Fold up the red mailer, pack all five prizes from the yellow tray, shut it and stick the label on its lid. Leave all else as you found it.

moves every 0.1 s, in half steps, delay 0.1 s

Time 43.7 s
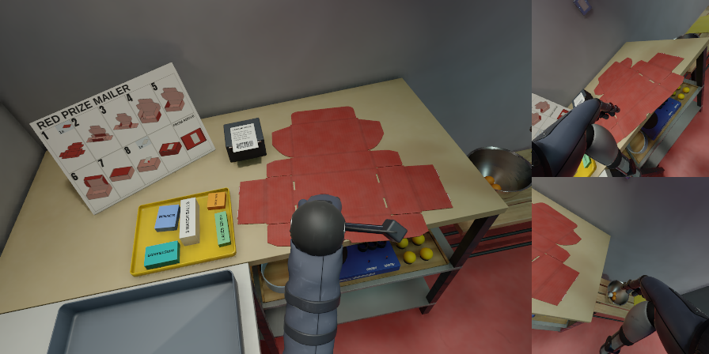C548 R625633368500600500515500599096t515488623i521606624m504606625r487607622l472604602e690616314 L513646334500600500485500401096t515512623i521394624m504394625r487393622l472396602e499655257

hold
R500496500 L500496500
R500486500e500486500 L500486500e500486500
R500474500e502472500 L500474500e500474498
R502462498e500462500 L502462498e500464500
R502452498e498458500 L502452498e498456504
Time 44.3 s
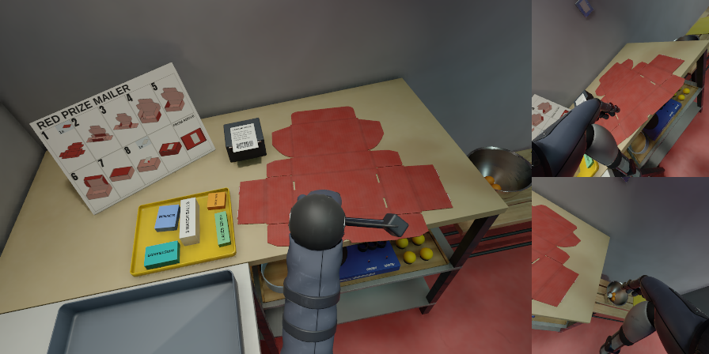C548 R625628368500600500515500599096t515488623i521606624m504606625r487607622l472604602e690613314 L513642334500600500485500401096t515512623i521394624m504394625r487393622l472396602e499652257

R500452500e498456500 L500452500e498454504
R500458500e500460500 L500458500e500458500
R500458500e500460500 L500458500e500458500
R500458500e500458500 L500458500e500458500
R500460498e500458500 L500458500e500460500
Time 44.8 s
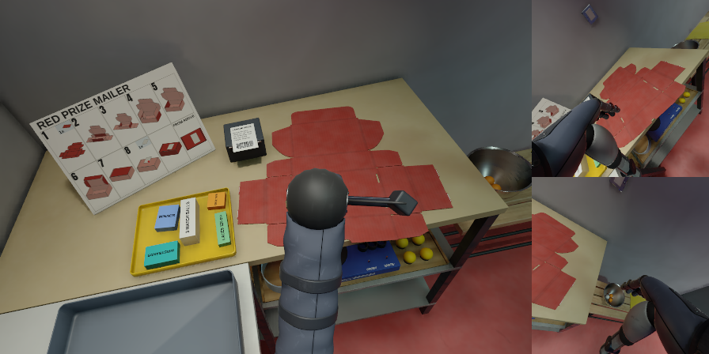C548 R625615368500600500515500599096t515488623i521606624m504606625r487607622l472604602e690598314 L513628334500600500485500401096t515512623i521394624m504394625r487393622l472396602e498638258

R500460498e502460500 L500460500e500460500
R502460500e500462500 L500462500e500462500
R502462500e500462500 L500462500e500462500
R500462500e500462500 L500460500e500462500
R500462500e500462500 L502462500e500462498
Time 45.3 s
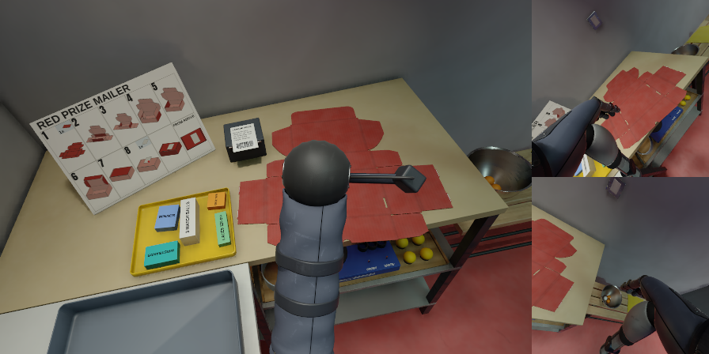C548 R625604368500600500515500599096t515488623i521606624m504606625r487607622l472604602e690588314 L513617334500600500485500401096t515512623i521394624m504394625r487393622l472396602e498627258

R500460500e500462500 L502462498e500462498
R500464500e500462500 L500462498e500464498
R500470500e502466500 L500470500e502468498
R502482500e504478500 L500484500e504480496
hold
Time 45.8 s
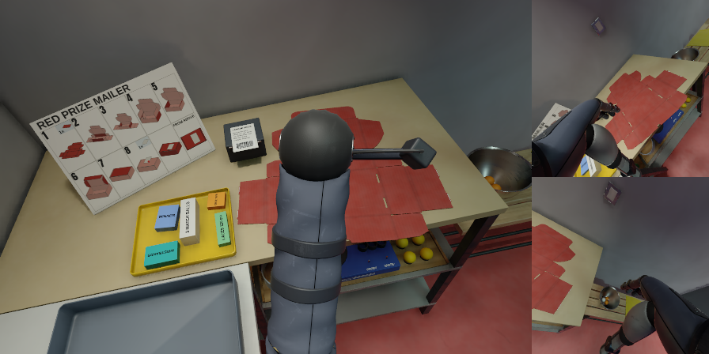C548 R625595368500600500515500599096t515488623i521606624m504606625r487607622l472604602e690578314 L513609334500600500485500401096t515512623i521394624m504394625r487393622l472396602e499618257

hold
R500500500
hold
hold
B500500502
B500500508
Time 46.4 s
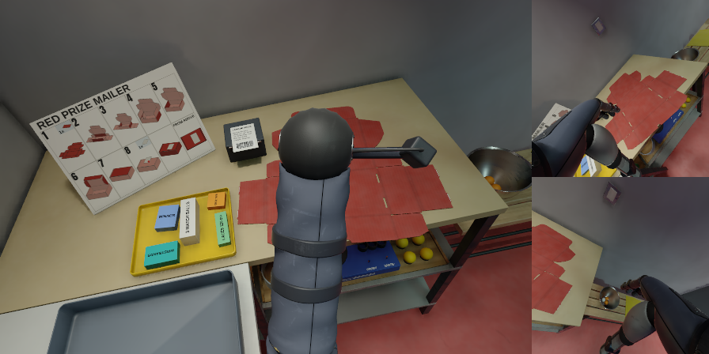C548 R625595368500600500515500599096t515488623i521606624m504606625r487607622l472604602e690578314 L513609334500600500485500401096t515512623i521394624m504394625r487393622l472396602e499618257

B500500518
B500500528
R496500498 L496500498 B500500537
R496500498 B500500545
B500500553
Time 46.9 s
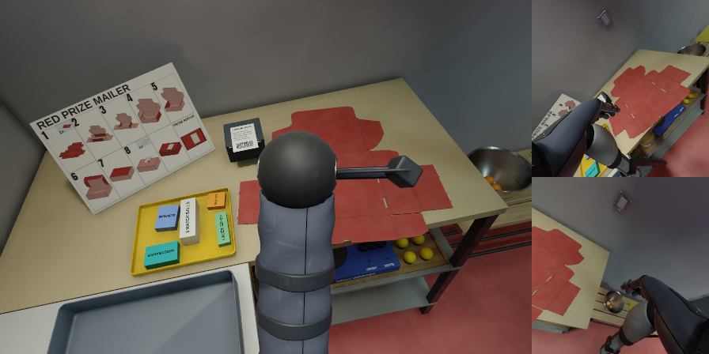C548 R611595367500600500505500600096t515488623i521606624m504606625r487607622l472604602e679578321 L503609322500600500495500400096t515512623i521394624m504394625r487393622l472396602e496618242

R498498500 L500500498 B500500560
B500500566
B500500571
L498498498 B500500574
R500500498 B500500577
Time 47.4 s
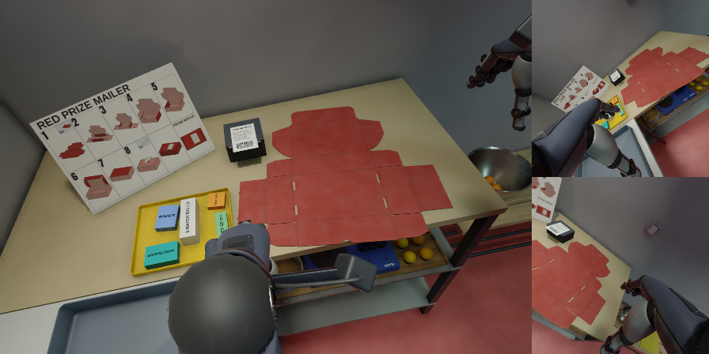C548 R575595359500600500480500598096t515488623i521606624m504606625r487607622l472604602e652578332 L482609289500600500520500402096t515512623i521394624m504394625r487393622l472396602e495618208

B500500579
B500500579
B500500578
B500500576
B500500572
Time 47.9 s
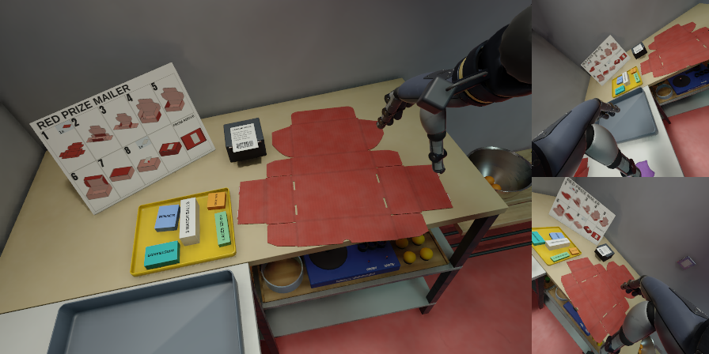C548 R537595338500600500452500588096t515488623i521606624m504606625r487607622l472604602e618578335 L469609243500600500548500412096t515512623i521394624m504394625r487393622l472396602e506618170

B500500567
B500500562
B500500556
L502500502 B500500548
R502498502 B500500539
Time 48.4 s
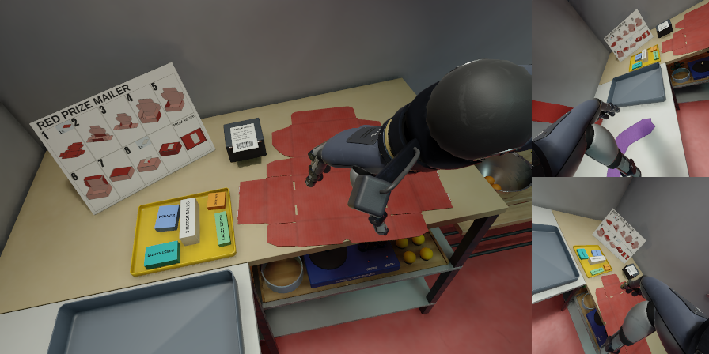C548 R512595313500600500432500574096t515488623i521606624m504606625r487607622l472604602e593578330 L469609204500600500568500426096t515512623i521394624m504394625r487393622l472396602e521618144

B500500530
R504500504 L502498504 B500500521
B500500512
B502500504
B510500500
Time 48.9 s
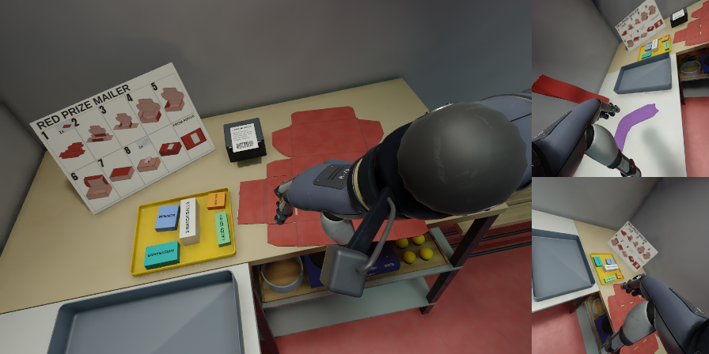C548 R505595303500600500426500567096t515488623i521606624m504606625r487607622l472604602e585578328 L471609191500600500574500433096t515512623i521394624m504394625r487393622l472396602e527618137

L500500504 B522500499
B534500499
R491506509 L491504507 B545500499
B553500499
R498502504 B559500500
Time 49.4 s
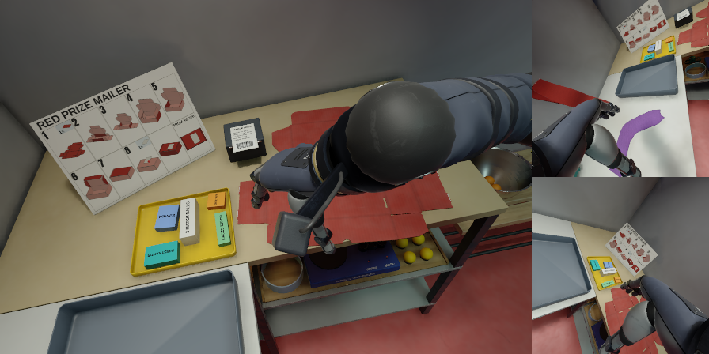C548 R492595315500600500426500568096t515488623i521606624m504606625r487607622l472604602e571578342 L458609203500600500574500433096t515512623i521394624m504394625r487393622l472396602e511618151

B562500500
B563500500
B561500499
B557500499
B550500500
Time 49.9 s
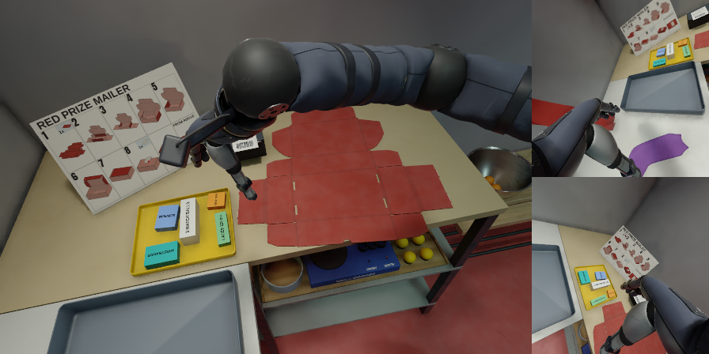C548 R467595338500600500426500568096t515488623i521606624m504606625r487607622l472604602e546578364 L433609227500600500574500432096t515512623i521394624m504394625r487393622l472396602e486618173

B541500500
B530500500
B519500500
B508500499
B501500492
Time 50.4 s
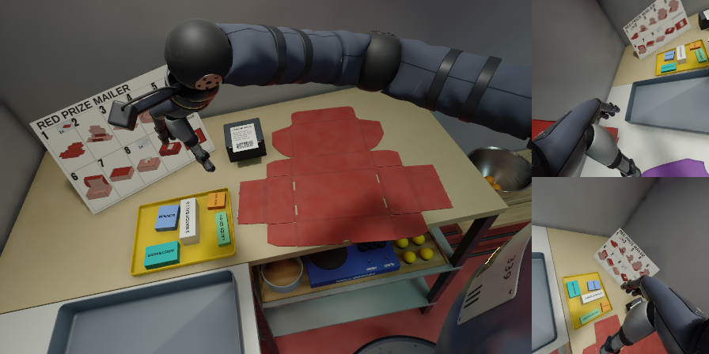C548 R454596350500600500426500568096t515488623i521606624m504606625r487607622l472604602e536578374 L420609238500600500574499432096t515512623i521394624m504394625r487393622l472396602e476618183

B499500479
R504498502 L502498502 B499500464
L499500508 B499500452
L499500508 B500500442
B500500435
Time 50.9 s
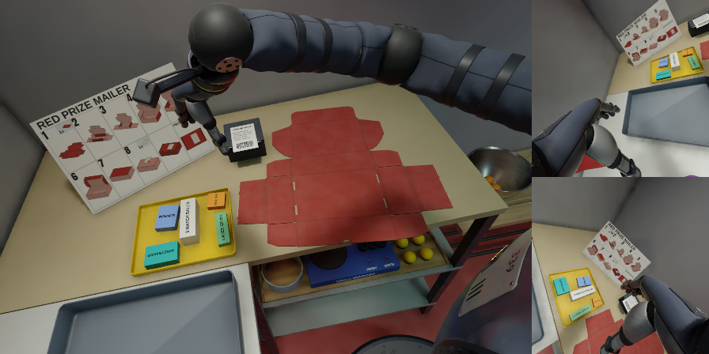C548 R465595364500600500435500576096t515488623i521606624m504606625r487607622l472604602e552578379 L418609257500600500565500424096t515512623i521394624m504394625r487393622l472396602e464618199

R504500500 L502498500 B500500430
L502498500 B500500427
B500500428
B500500432
B500500438
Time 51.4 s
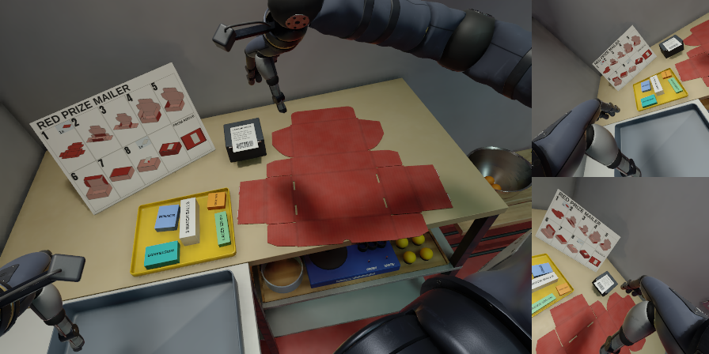C548 R495595390500600500458500591096t515488623i521606624m504606625r487607622l472604602e582579381 L420609301500600500542500409096t515512623i521394624m504394625r487393622l472396602e449617231

R500498498 B500500447
L500500496 B500500458
R498498498 B500500471
L498500496 B500500485
R494500495
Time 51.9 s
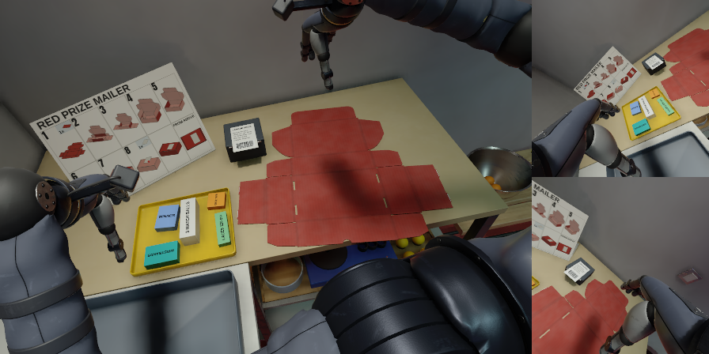C548 R517595402500600500474500596096t515488623i521606624m504606625r487607622l472604602e598579379 L428609326500600500526500404096t515512623i521394624m504394625r487393622l472396602e445617249

R496500496
hold
hold
L502500500
hold
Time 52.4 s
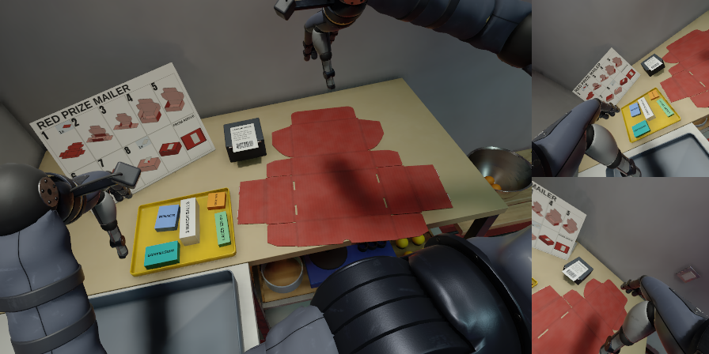C548 R516595402500600500474500596096t515488623i521606624m504606625r487607622l472604602e598579379 L428609325500600500526500404096t515512623i521394624m504394625r487393622l472396602e445618249

hold
hold
R532536505t500504501i500495501m500495500r500495500l500497502e547498514 L519524532t500496501i500505501m500505500r500505500l500503502
R565574512t500509501i500491501m500491500r500491500l500494504e590510526 L537548563t500491501i500509501m500509500r500509500l500506504
R581588517t500511501i500487501m500488500r500488500l500491504e596530523 L545556576t500489501i500513501m500512500r500512500l500509504
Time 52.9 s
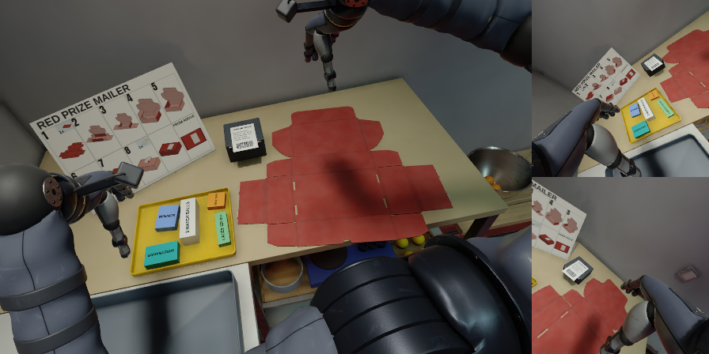C548 R520601402500600501474500596096t515490624i521602625m504604625r488604622l472603603e607579382 L430613330500600500526500404096t515510624i521398625m504396625r488396622l472397603e445617250

R581588515t500513500i500488500m500488500r500488500l501492504 L547556576t500491500i500508500m500512500r500512500l501508504
R577588513t500512500i500489500m500488500r500488500l501494503 L544558574t500488500i500511500m500512500r500512500l501506503
R571584512502500500500t500512500i500489500m500488500r500488500l500489503 L540554572t500495500i500502500m500501500r500506500l500505502
R573586512504500500500t500514500i500488500m500488500r500488500l500490502 L542556572t500483500i500509500m500503500r500505500l500507502
R577584517506502501500t500512500i500488500m500488500r500488500l500488501 L543554576504500500500t500494500i500505500m500507500r500506500l500504501e490494543
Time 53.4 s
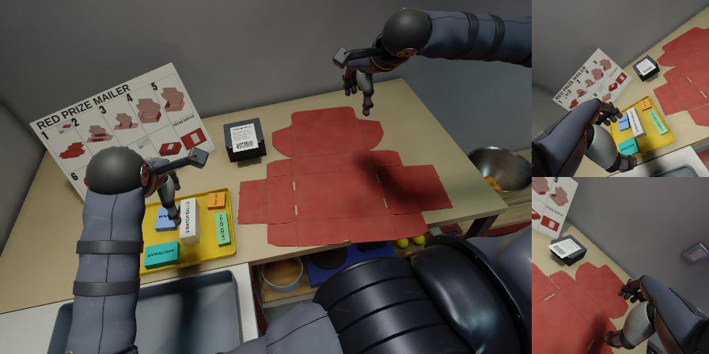C548 R542625406500600502474498596060t515509624i521583626m504584625r488584622l473587610e631594383 L442629350500600499526499404069t515495624i521411626m504410625r488412622l473410609e441612255

R577584519510502503500t500510500i500488500m500488500r500488500 L543554576508502501500t500489500i500511500m500512500r500512500l500509500e503524554
R575584519514502503500t500509500i500488500m500488500r500488500 L543556578510504501500t500491500i500511500m500512500r500512500e517552560
R572584520516502503500t500509500i500494500m500490500r500495500l500495499 L541556578512506501500t500490500i500512500m500512500r500512500
R570584522520502506500t500510500i500494500m500495500r500495500l500491499 L541554578516508503500t500491500i500513500m500512500r500512500l499506499
R572586520522504506500t500503500i500495500m500495500r500495500l500490499e572536460 L543554578520510504500t500491500i500506500m500511500r500505500l500509499
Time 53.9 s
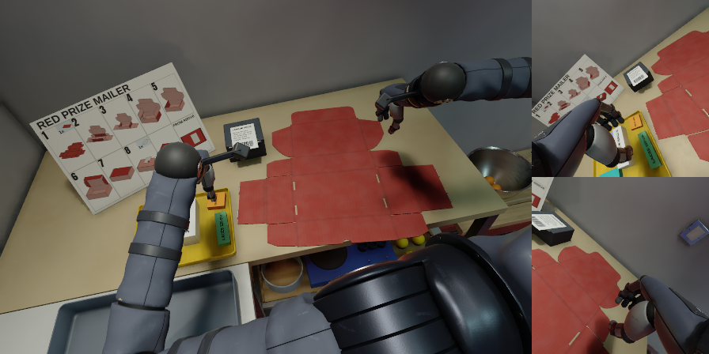C548 R562648412497599514476486596027t515525625i521567626m504567625r488569622l473576610e654606375 L453644371500600506523506403036t515478625i521428626m504427625r488428622l473421610e445624271

R574586521522504506500t500504500i500494500m500495500l500489500e564530459 L543554580524512504500t500494500i500506500m500505500r500505500l500510500
R572586522522504506500t500504500i500495500m500495500r500495500l500495500 L541556580526514504500i500505500m500505500r500505500l500507500
R567580520520504504500m500496500r500495500l500495500 L541556580526514502500t500496500i500506500m500505500l500505500
R541548512512502501500t500502500m500499500 L539556580526514502500t500496500i500506500m500505500r500505500l500505500
R514516503506500501500t500505499i500496499m500498500 L539558580526512504500t500495500i500507500m500506500r500505500l500505500
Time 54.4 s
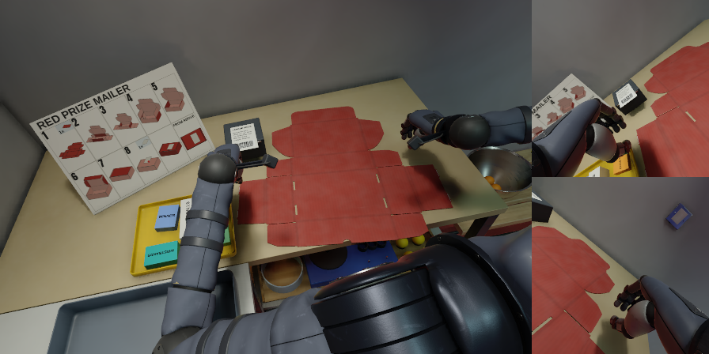C548 R580669418493595531480468593014t515531625i521560626m504561625r488562622l473564609e666613365 L464658392499597525512524404019t515471625i521437626m504436626r488437622l472433609e454636280

R502500502502500500500t500502500i500499500m500499500l500499500 L539560580526512504500t500495500m500505500r500505500l500505500
L536556573524512504500t500495500r500504500l500505500
L522532546516508503500t500494498i500504498m500502499
R500500500i500501500 Lt500498500i500500499m500501500
Li500499500
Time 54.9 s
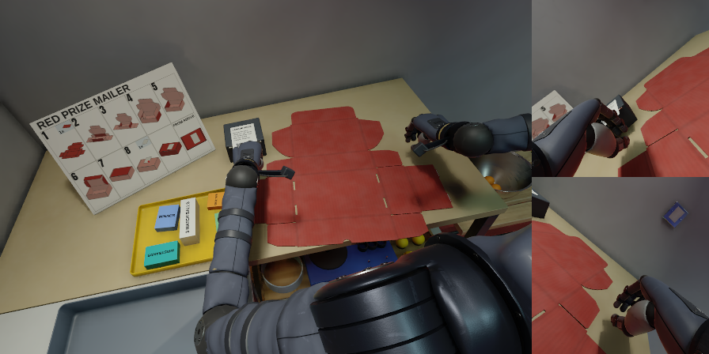C548 R582671419493594533480466592010t515534625i521559626m504559625r488560622l472562609e667614364 L474671412500590543500543410002t516462624i521446625m504443625r488443622l472441609e466644289

hold
hold
R500500500
R500512500 L499514506
R496534498 L499536514
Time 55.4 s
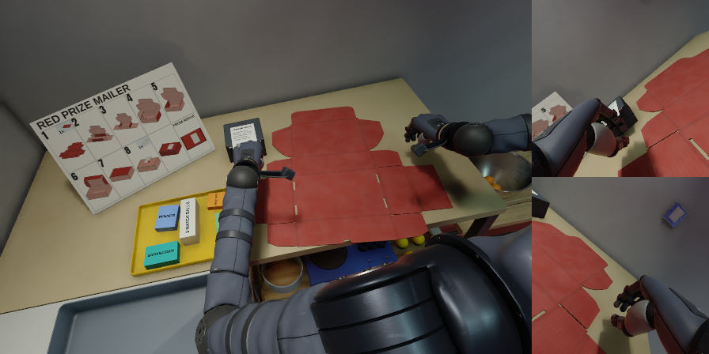C548 R582671419493594534480466592011t515534625i521559626m504559625r488560622l472562609e667614364 L473671411499590544500544410004t515463625i521444625m504444626r488443622l472441609e466644289

R496546498 L498546518
R496546500e488516499 L498542518
R496538500 L501536514
R498530498 L501532510
R497520494 L506522503
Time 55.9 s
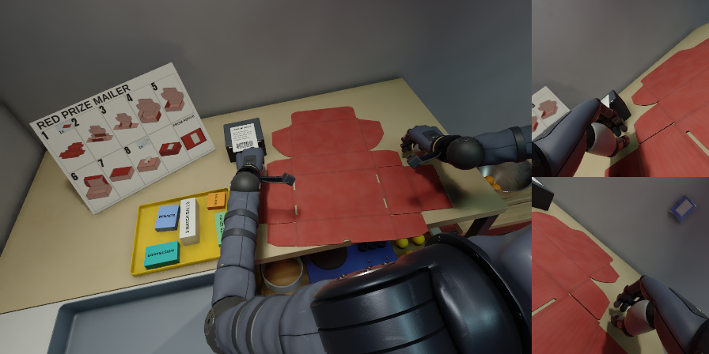C548 R581683418493594533480466592011t515534625i521559626m504559625r488560622l472562609e664619363 L473683416499590544500544410004t515463625i521444625m504444626r488443622l472441609e469646294

R489508487 L513508493
R491504491500498500500 L515504485500498500500t500501500
R499502506500494500500 L514502481500494500500
R509502517500490500500 L514502481500490500500
R510502519500490500500t500497501 L512502483500490500500t500503501
